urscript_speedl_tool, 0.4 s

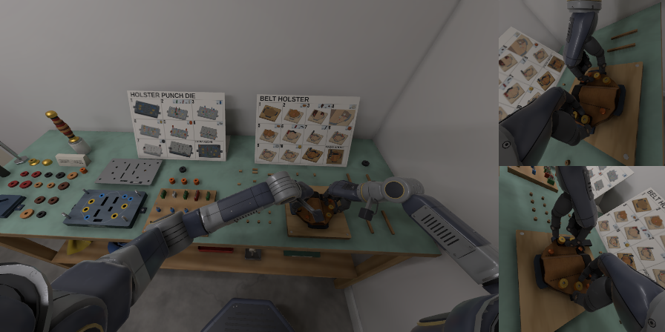R 294 595 339, 0 100 -1, -68 0 74, 11, tips 15 28 124, 16 64 125, 7 44 66, -9 40 58, -22 39 53. L 175 590 334, 0 100 0, -74 0 -67, 11, tips 15 -28 124, 16 -66 125, 6 -44 69, -9 -40 61, -21 -39 55. Base. Head 3 48. Camera 640, 0 74 67, 100 0 0

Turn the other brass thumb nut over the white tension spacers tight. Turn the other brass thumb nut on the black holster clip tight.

speedl(in_tool([0.000, 0.000, 0.000, 0.00, 0.00, 0.00]), a=5) # right
rq_move(219) # right
set_thumb([0.000, -0.004, 0.000]) # right
set_index([0.000, 0.000, 0.000]) # right
set_middle([0.000, 0.000, 0.006]) # right
set_ring([0.000, 0.000, 0.005]) # right
set_little([0.001, 0.000, 0.002]) # right
speedl(in_tool([0.000, 0.000, 0.000, 0.00, 0.00, 0.00]), a=5) # left
rq_move(215) # left
set_thumb([0.000, 0.003, 0.000]) # left
set_index([-0.001, -0.004, 0.003]) # left
set_middle([0.000, 0.000, 0.010]) # left
set_ring([-0.002, -0.001, 0.011]) # left
set_little([0.001, 0.002, 0.009]) # left
set_base([0.000, 0.000, 0.000])
set_head([0.00, 0.00])
